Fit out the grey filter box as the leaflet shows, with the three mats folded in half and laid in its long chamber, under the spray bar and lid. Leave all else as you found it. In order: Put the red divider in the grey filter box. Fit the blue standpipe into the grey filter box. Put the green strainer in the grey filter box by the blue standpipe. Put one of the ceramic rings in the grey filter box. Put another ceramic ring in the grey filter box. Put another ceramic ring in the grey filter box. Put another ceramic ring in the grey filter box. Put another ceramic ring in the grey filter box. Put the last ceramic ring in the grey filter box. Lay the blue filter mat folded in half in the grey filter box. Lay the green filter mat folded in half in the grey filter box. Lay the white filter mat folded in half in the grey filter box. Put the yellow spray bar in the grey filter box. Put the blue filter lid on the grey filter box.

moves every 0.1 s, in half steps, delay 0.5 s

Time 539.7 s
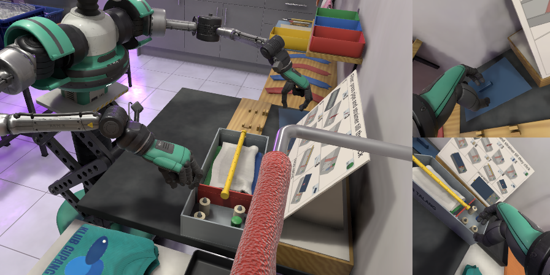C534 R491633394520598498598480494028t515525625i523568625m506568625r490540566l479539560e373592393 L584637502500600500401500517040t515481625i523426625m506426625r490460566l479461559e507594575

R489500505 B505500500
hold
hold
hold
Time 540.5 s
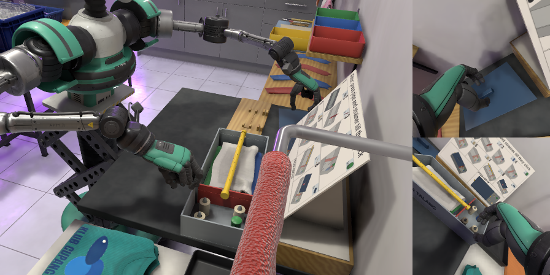C534 R491633394520598498598480494028t515525625i523568625m506568625r490540566l479539560e374590391 L590637499500600500401500517040t515481625i523426625m506426625r490460566l479461559e514594571

L511516513
L518528522
L522534526
L523540530
L524542526
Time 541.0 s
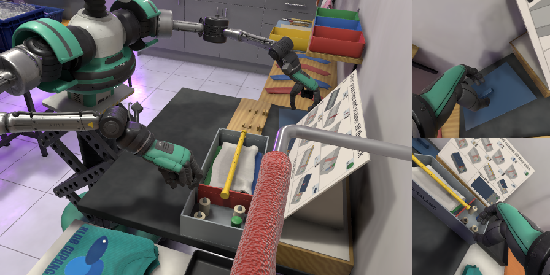C534 R491633394520598498598480494028t515525625i523568625m506568625r490540566l479539560e374590391 L590637500500600500401500517040t515481625i523426625m506426625r490460566l479461559e513594572

L520544522
L515546516
L509540511
L503530506500500500500
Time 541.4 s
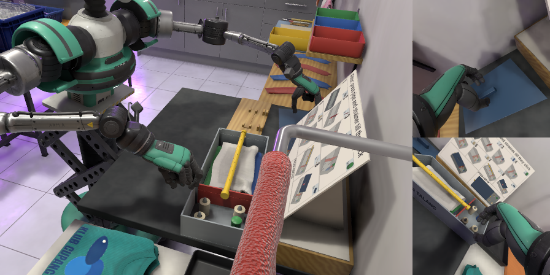C534 R491633394520598498598480494028t515525625i523568625m506568625r490540566l479539560e374590391 L594643504500600500401500517040t515481625i523426625m506426625r490460566l479461559e513596572

L500516502
hold
L500500500
hold
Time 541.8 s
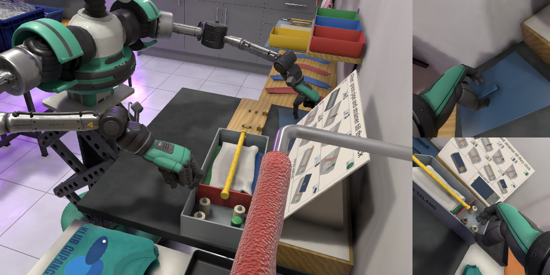C534 R491633394520598498598480494028t515525625i523568625m506568625r490540566l479539560e374590391 L598653508500600500401500517040t515481625i523426625m506426625r490460566l479461559e512600572

hold
L500504500
L500508500
L500512502
L500512502
L500512500
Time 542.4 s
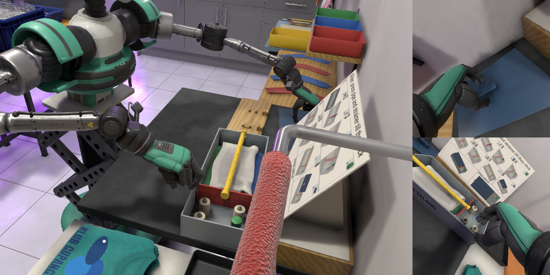C534 R490633394520598498598480494028t515525625i523568625m506568625r490540566l479539560e374590391 L598655509500600500401500517040t515481625i523426625m506426625r490460566l479461559e512601572

L500510500
L500510500
L500510500
L498508500
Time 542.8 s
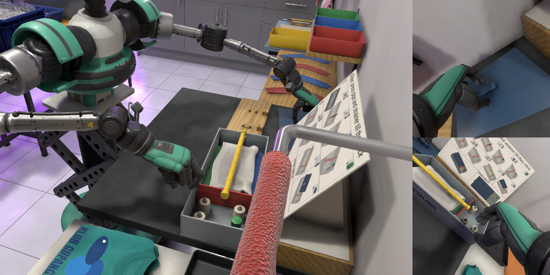C534 R490633394520598498598480494028t515525625i523568625m506568625r490540566l479539560e374590391 L598657509500600500401500517040t515481625i523426625m506426625r490460566l479461559e512602572

hold
hold
L500500500t500499500
Lt500493500i500505500m500506500
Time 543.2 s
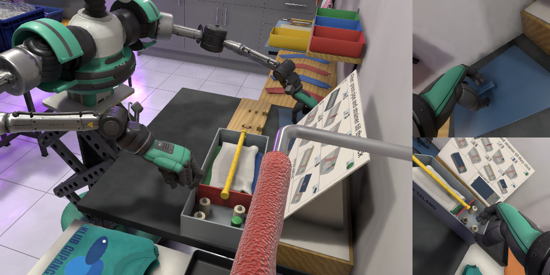C534 R491633394520598498598480494028t515525625i523568625m506568625r490540566l479539560e374590391 L598659509500600500401500517040t515481625i523426625m506426625r490460566l479461559e512603572

Lt500488500i500511500m500511500
Lt500488500i500511500m500512500
Lt500493500i500508500
Lt501488497i499505499m500505498r500499499l500499499
Lt500499500i500501500m500502500r499500500l500499500
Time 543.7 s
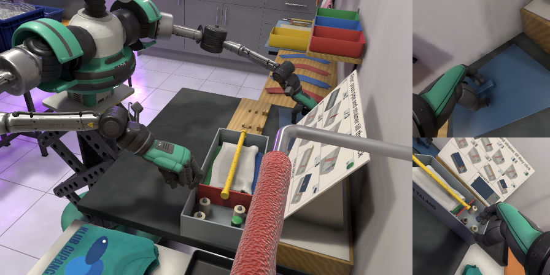C534 R490633394520598498598480494028t515525625i523568625m506568625r490540566l479539560e374590391 L598660509500600500401500517040t515481625i523426625m506426625r490460566l479461559e512603571

Lt500493498i500504499m500504499
Lt502476490i498513496m500513495r500500498l500500499
Lt505461478i497521491m499520489r500500497l500500497
Lt505461478l501500497
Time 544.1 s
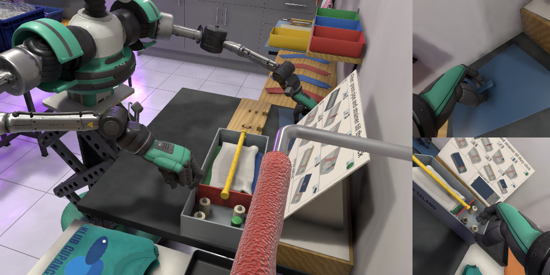C534 R491633394520598498598480494028t515525625i523568625m506568625r490540566l479539560e374590391 L598661509500600500401500517015t515468625i524437625m506438625r490460566l479461559e512603571

Lt504463481m498519490r500500497l501499498
Lt504466483i496518493m498517491r500500497l501499498
Lt503470486i496515494m499515493l500500498
Lt503474489i496513495m501513494r500500497l500500498
Lt502478491i497511496m501511495l500500498
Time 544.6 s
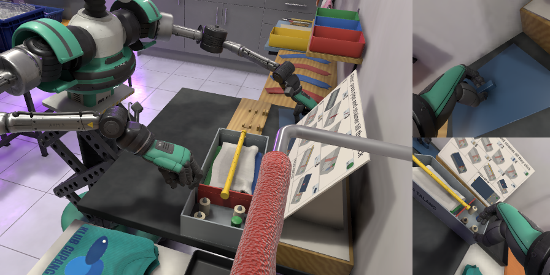C534 R491633394520598498598480494028t515525625i523568625m506568625r490540566l479539560e374590391 L598661509500600500401500517009t516465623i524440625m507440625r490460563l478460557e512603571

Lt502481493i498510497m501509496r500499497l500499498
Lt502483494i499509497l500499498
hold
Lt501483494r500499499l500499499
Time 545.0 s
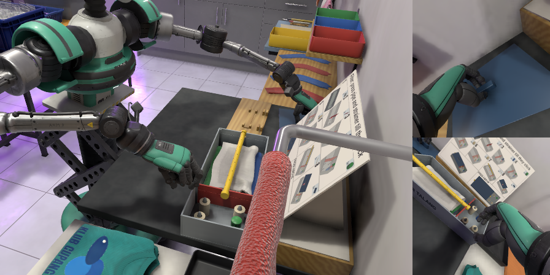C534 R491633394520598498598480494028t515525625i523568625m506568625r490540566l479539560e374590391 L598661509500600500401500517010t515465624i525440625m505440625r490460561l479460555e512603571

Lt501482494
Lt502479492i498510496m499510495r500499499
L500498500m499510496r500498499
L500494500
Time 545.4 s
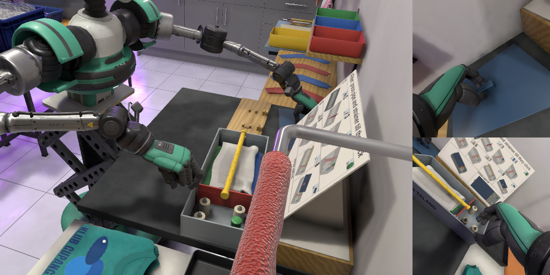C534 R491633394520598498598480494028t515525625i523568625m506568625r490540566l479539560e374590391 L598661509500600500401500517011t516466624i524440625m507440625r490459557l478458551e512603571

L500490500t502478491i498511496m499511495
L500484500t502477491
L500480500
L500476500
L498474500e504484504
L498472500
L500478502
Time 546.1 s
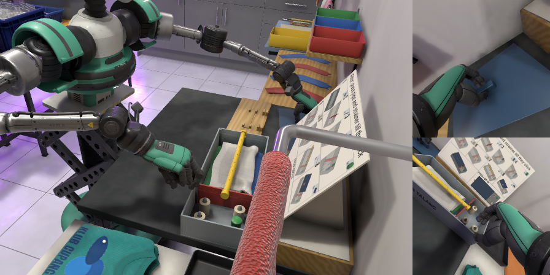C534 R491633394520598498598480494028t515525625i523568625m506568625r490540566l479539560e374590391 L598660509500600500401500517010t516466624i524440625m507440625r490457556l478458551e512603571

hold
hold
hold
L494494501
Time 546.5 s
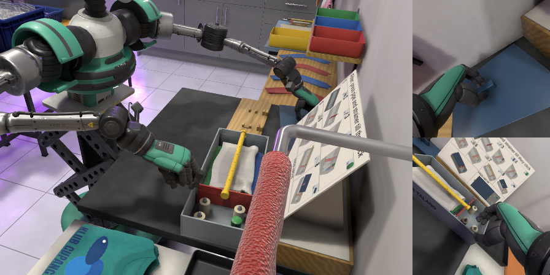C534 R491633394520598498598480494028t515525625i523568625m506568625r490540566l479539560e374590391 L598655509500600500401500517010t516466624i524440625m507440625r490457556l478458551e512601572

L489488505500502500500
L483482508
L479478512
L473474513
L466470517500502500500
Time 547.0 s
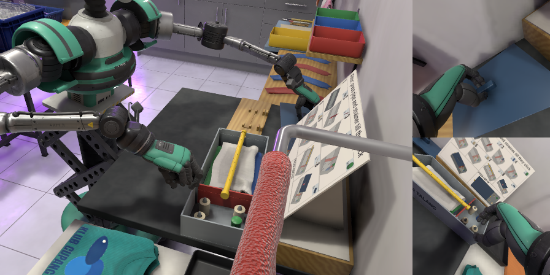C534 R491633394520598498598480494028t515525625i523568625m506568625r490540566l479539560e374590391 L598654509500600500401500517010t516466624i524440625m507440625r490457556l478458551e513600572

L456470520500504500500
L450470521
L445472523500504502500
L443472523
